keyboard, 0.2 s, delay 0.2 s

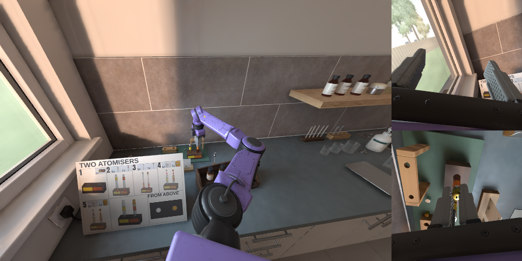R 15 524 663, -1 100 1, 41 1 -91, 13. L -321 54 -150, -29 -23 93, 78 50 37, 94. Base. Head -75 33. Camera 647, 0 54 84, 100 0 0

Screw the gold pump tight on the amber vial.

R> e24 x13
